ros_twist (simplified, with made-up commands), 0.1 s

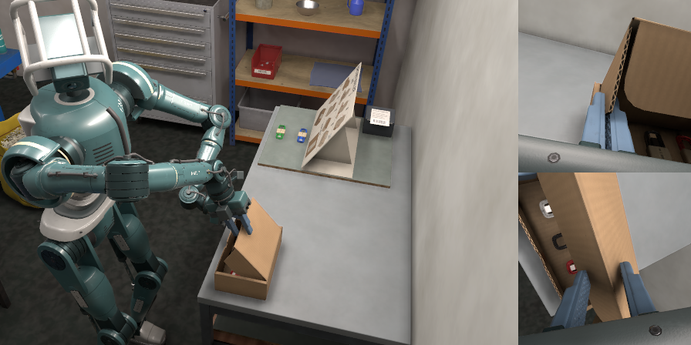R 508 -31 168, 42 0 -91, 91 1 42, 35. L 503 95 100, 99 3 -13, 3 -100 2, 2. Base. Camera 798 -961 1174, -20 75 -63, 96 28 3

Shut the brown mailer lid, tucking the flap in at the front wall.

right_twist: {linear: {x: -0.001, y: 0.001, z: 0.000}, angular: {x: -0.04, y: -0.05, z: -0.06}}
right_gripper: {position: 0.025}
left_twist: {linear: {x: 0.000, y: 0.000, z: 0.000}, angular: {x: 0.00, y: 0.00, z: 0.00}}
left_gripper: {position: 0.000}
cmd_vel: {linear: {x: 0.000, y: 0.000}, angular: {z: 0.00}}
